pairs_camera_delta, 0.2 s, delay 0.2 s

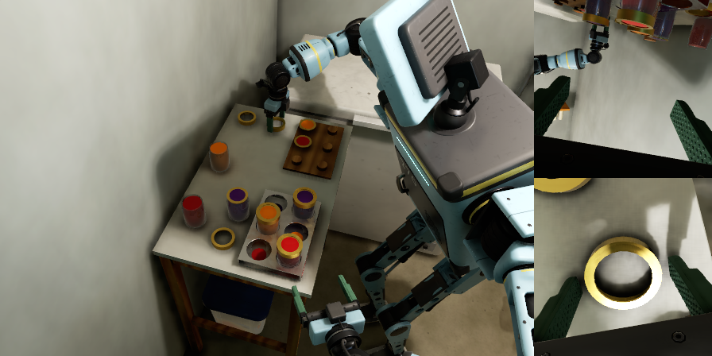R 35 -215 1584, -1 66 75, 48 -65 58, 86. L 117 246 938, -25 -57 78, -97 18 -17, 100. Base. Camera 1054, 1 -67 -74

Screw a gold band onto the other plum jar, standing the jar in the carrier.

R: position x=+0 y=+5 z=+6 rotation rx=+0.0 ry=-0.1 rz=+0.1 | L: position x=+0 y=+0 z=+0
